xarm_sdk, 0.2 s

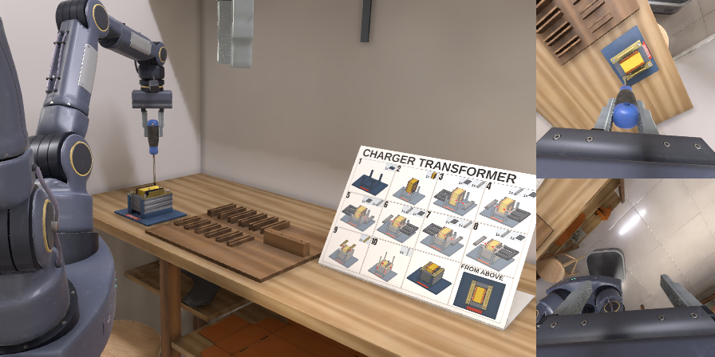R 346 -279 481, 0 0 -100, 0 -100 0, 110. L 248 663 237, 0 3 -100, -100 1 0, 31. Base. Camera 260 -889 493, 20 95 -25, 98 -20 3
right.set_servo_cartesian([345.9, -278.6, 481.4, 180.0, 0.1, 0.0])
right.set_gripper_position(850)
left.set_servo_cartesian([248.3, 663.0, 237.3, -179.8, 1.5, -90.8])
left.set_gripper_position(242)
base.move(0.0, 0.0, 0.0)

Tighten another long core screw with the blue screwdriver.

right.set_servo_cartesian([346.0, -278.3, 481.5, 180.0, 0.0, 0.0])
left.set_servo_cartesian([247.8, 662.7, 243.2, -179.8, 1.0, -74.8])
left.set_gripper_position(171)
